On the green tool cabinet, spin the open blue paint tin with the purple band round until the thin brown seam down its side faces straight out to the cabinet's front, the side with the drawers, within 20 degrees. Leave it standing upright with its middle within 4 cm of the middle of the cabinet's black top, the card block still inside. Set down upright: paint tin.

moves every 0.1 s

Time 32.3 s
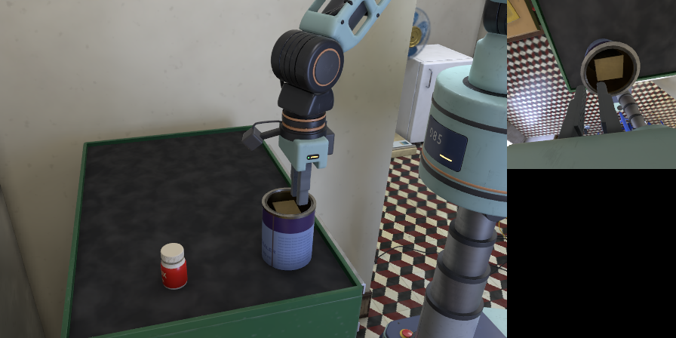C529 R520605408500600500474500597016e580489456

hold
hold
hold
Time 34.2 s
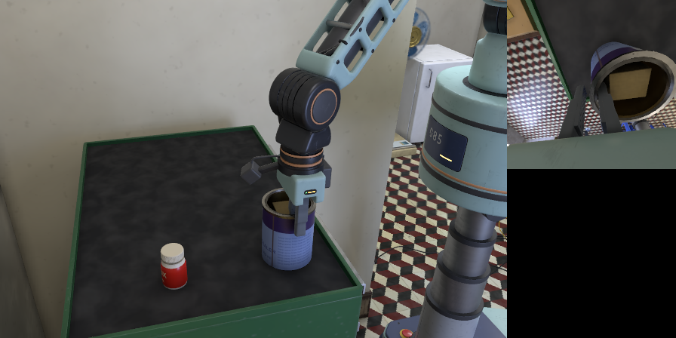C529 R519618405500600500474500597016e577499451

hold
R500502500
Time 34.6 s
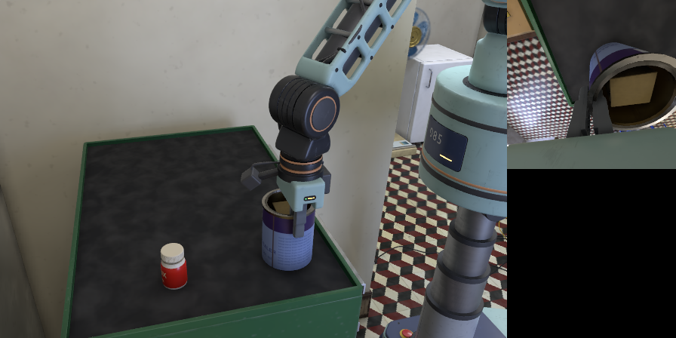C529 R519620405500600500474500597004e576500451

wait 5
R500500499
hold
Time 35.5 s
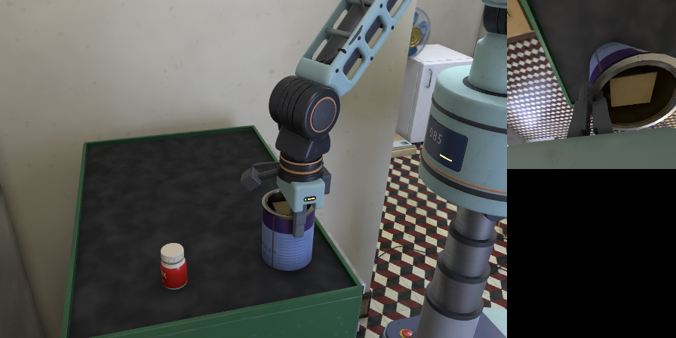C529 R519620405500600500474500597004e576500451

R500491501499499500500
R498486505500493500500
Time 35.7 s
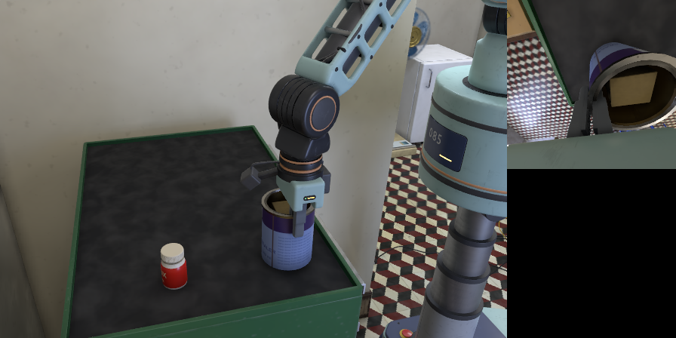C529 R519619405500600500474500597004e576500451

R496484511500486500500
R493486519500476500500
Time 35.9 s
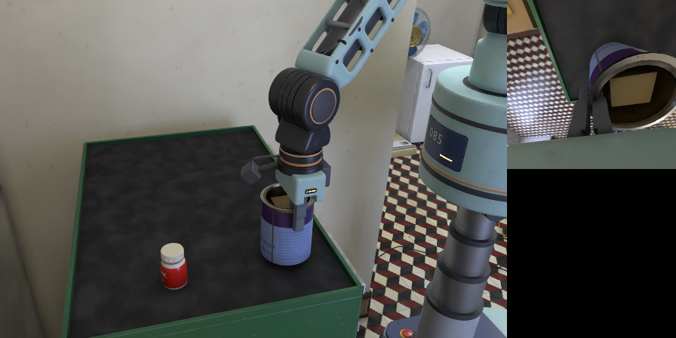C529 R519616406500600500468500595004e577498453

R488491528500467500500
R483495536500459500500
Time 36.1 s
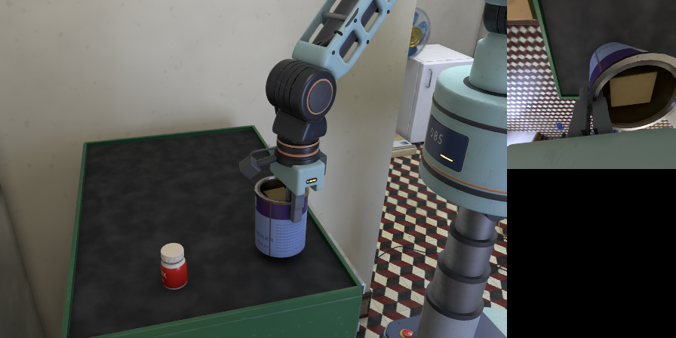C529 R517615410500600500452500588004e575496457

R481497541500454500500
R479498545500451500500
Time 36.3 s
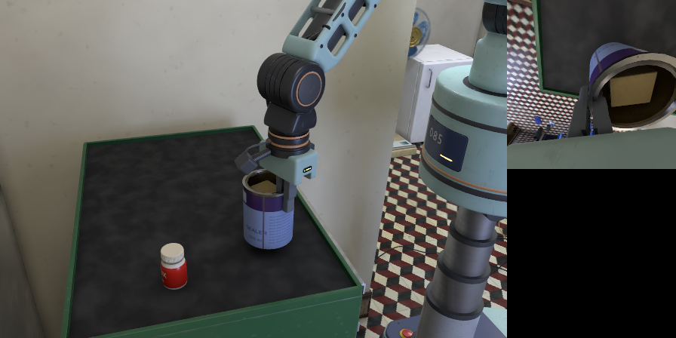C529 R514614416500600500431500573004e571495462

R477499547500449500500
R476499548501449500500
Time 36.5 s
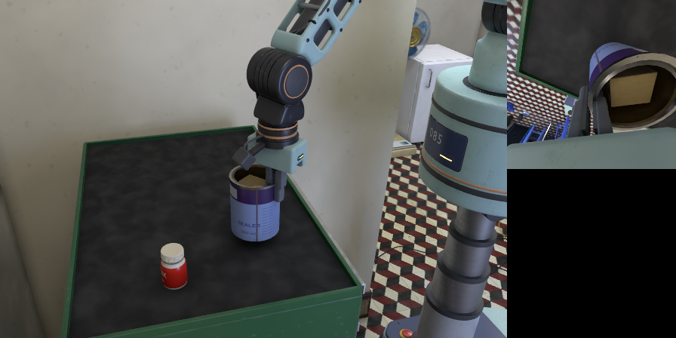C529 R510614424500600500413500550004e567494469

R473499549500449500500
R470499549500449500500
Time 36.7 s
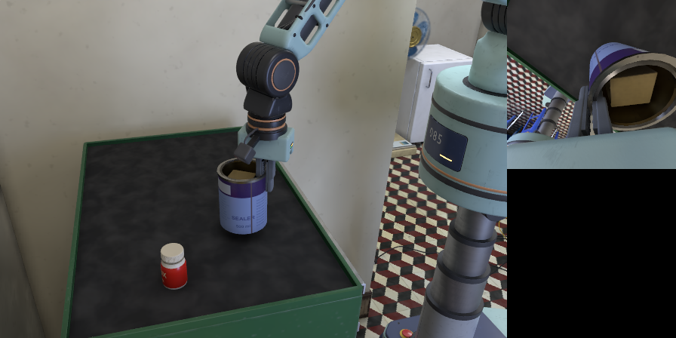C529 R505614432500600500403500522004e564494477

R466499550500449500500
R463499550500449500500
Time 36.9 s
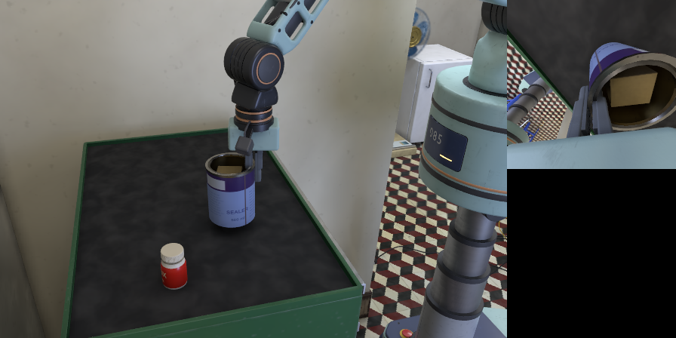C529 R500614440500600500400500493004e560496484

R462500550500449500500
R458500549500448501500
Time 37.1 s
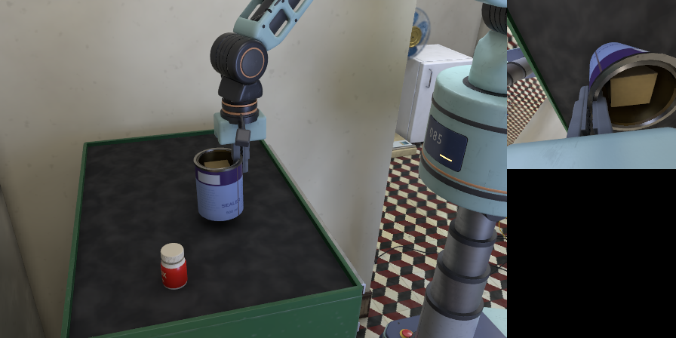C529 R493614449501600500407501464004e556498492

R457500548500449501500
R457499543500452501500
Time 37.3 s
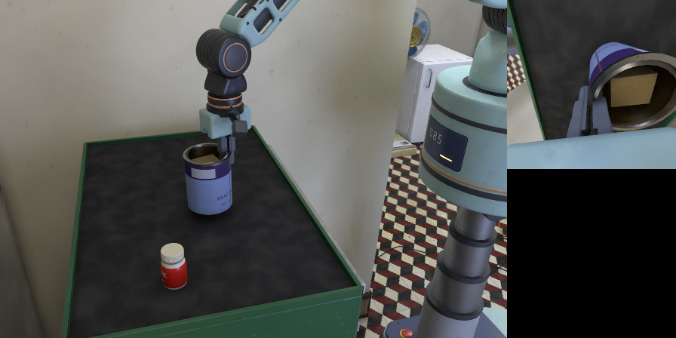C529 R486614457500600500421500438004e553502499

R460499538500456500500
R467499530500464500500
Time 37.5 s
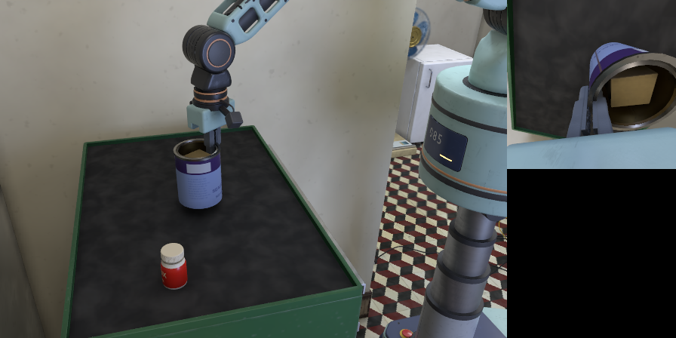C529 R479614463500600500440500420004e550507504

R474499523500473500500
R485499513500484501500
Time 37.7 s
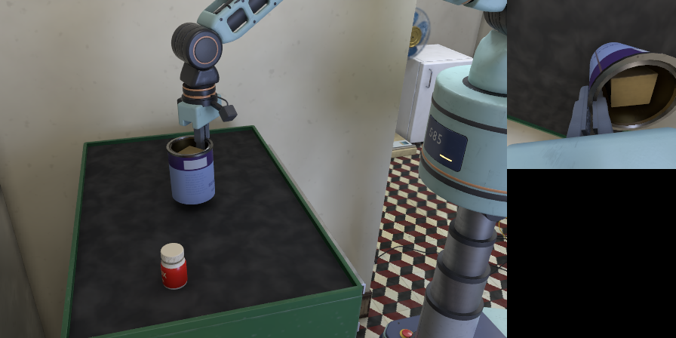C529 R474614468500600500455500410004e549512507

R493499505500492501500
hold
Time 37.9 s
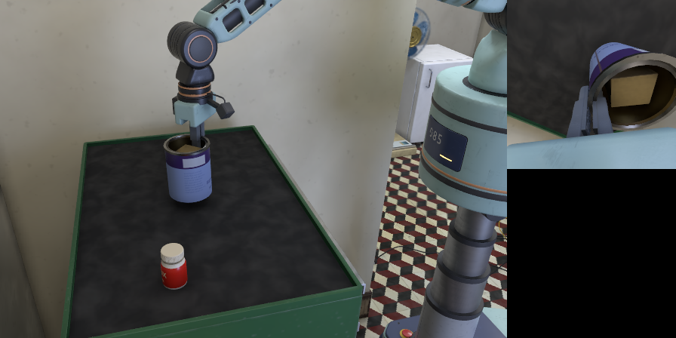C529 R472614469500600500461500408004e548513508

hold
hold
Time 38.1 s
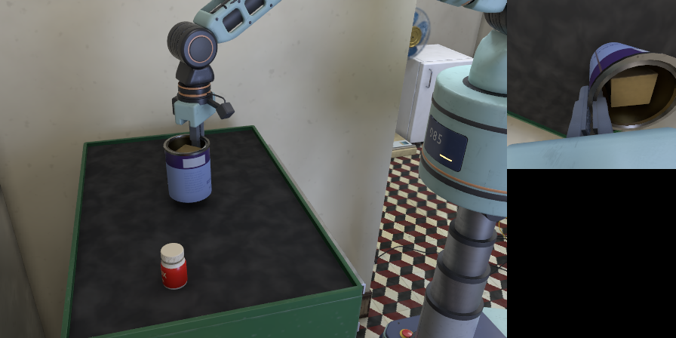C529 R472614469500600500462500408004e548513508

R500507500
R500514500
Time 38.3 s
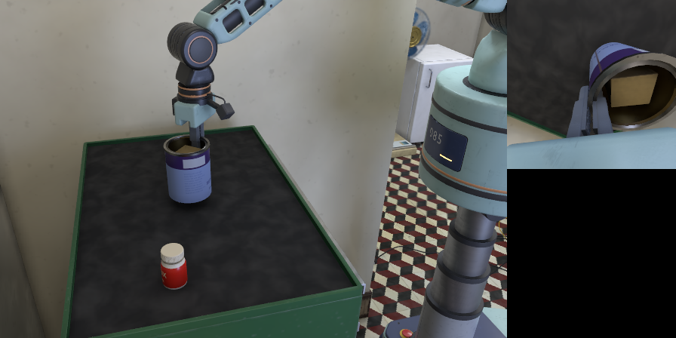C529 R472615469500600500462500408004e548513508

R500518500
R500514500500500500510
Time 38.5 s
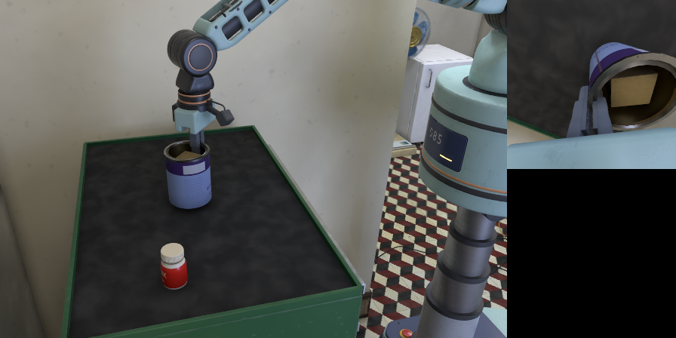C529 R472619469500600500462500408004e548515507

R501508500
hold
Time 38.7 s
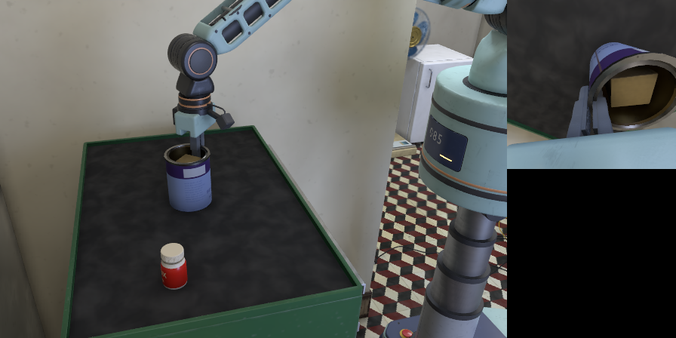C529 R472620469500600500462500408004e547516507

hold
hold
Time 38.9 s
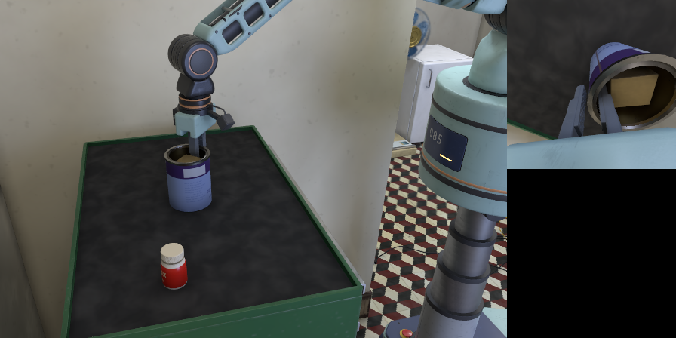C529 R472620469500600500462500408016e547517507

hold
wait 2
R500490500
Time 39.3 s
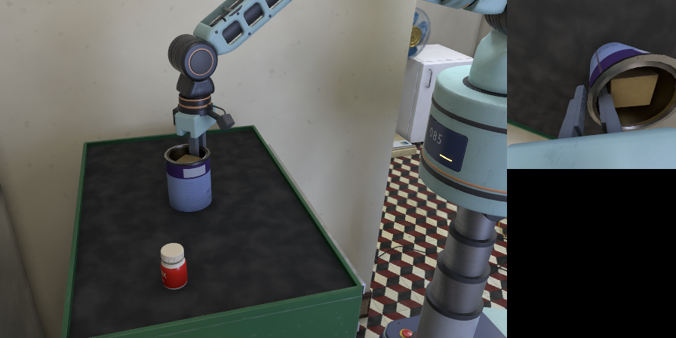C529 R472620469500600500462500408016e547517507

R500479500
R500464500
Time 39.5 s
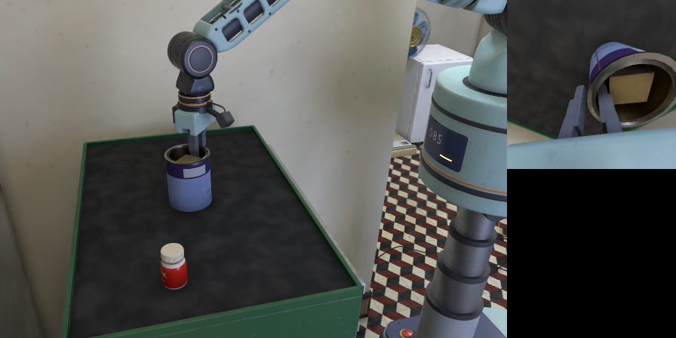C529 R472618469500600500462500408016e548515507

R502454501500500500540
R506444502500500500540
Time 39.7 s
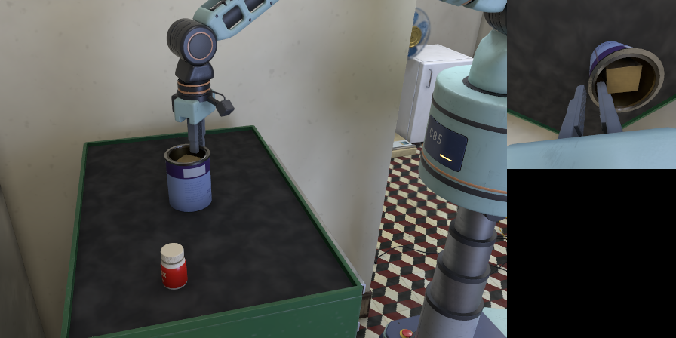C529 R472611469500600500462500408016e549511508

R512440503500500500540
R518445504500500499540
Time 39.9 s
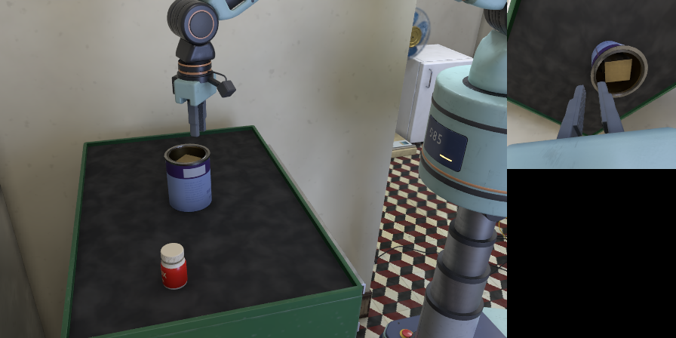C529 R474601470499600500462500408026e552504509

R520455505500500499540
R516473504500500499530
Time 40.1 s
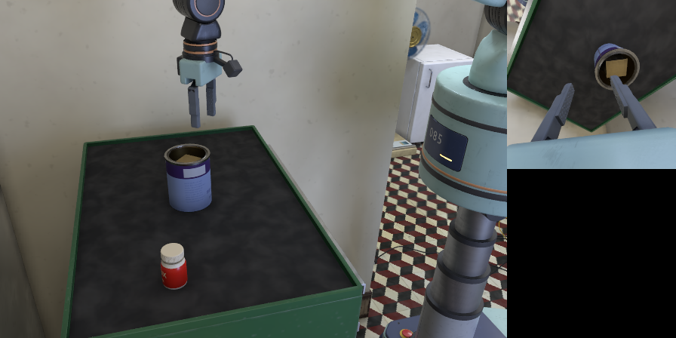C529 R477592470500600500462500408056e555497511

hold
hold
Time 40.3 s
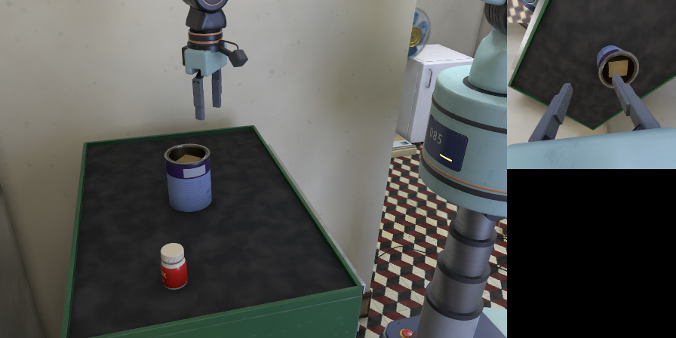C529 R479589471500600500462500408072e556494512

hold
hold
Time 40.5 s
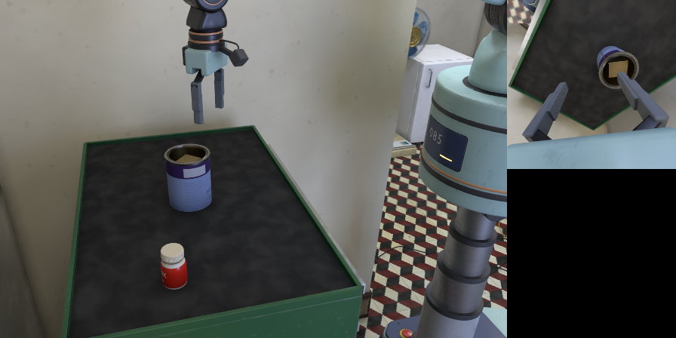C529 R479589471500600500462500408080e556494512

hold
R500499500
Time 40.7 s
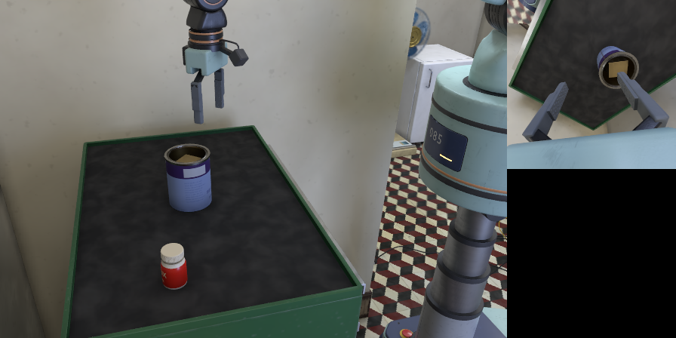C529 R479589471500600500462500408080e556494512

hold
hold
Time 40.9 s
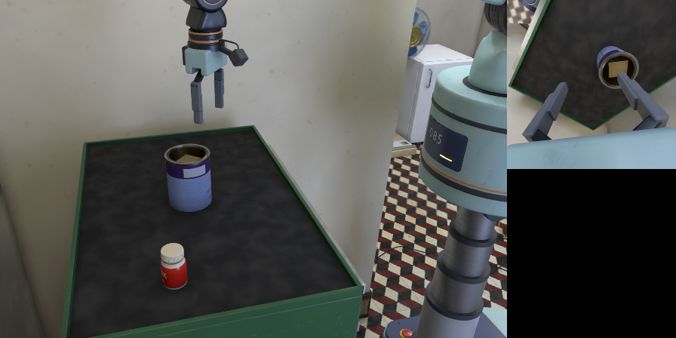C529 R479589471500600500462500408080e556494512

hold
hold
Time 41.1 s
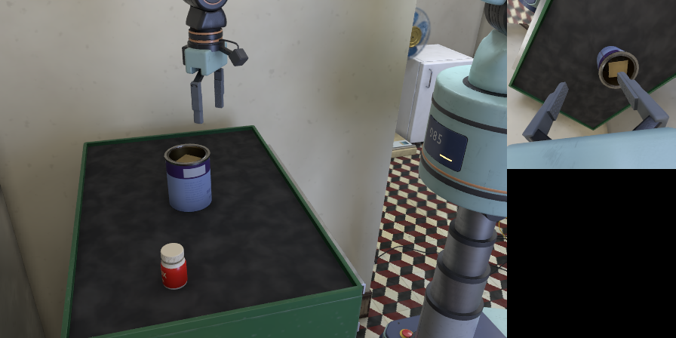C529 R479589471500600500462500408080e556494512

done
